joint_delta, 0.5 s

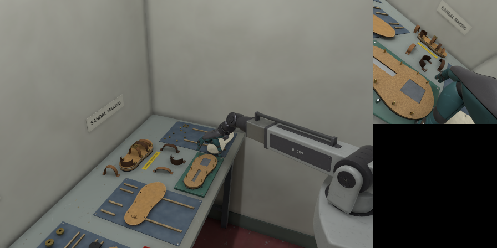R joints 31 82 88 26 -50 -40, 650 -266 866, 3 3 -100, 100 -2 3, 93, tips 16 -10 122, 24 104 119, 7 105 123, -8 31 78, -18 32 70. Torso joints 646. Base. Camera 261 912 1758, 34 -79 -51, -92 -40 0

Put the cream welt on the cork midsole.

R598514580530441398500t500500500i500500500m500500500r500500500l500500500 B500500500
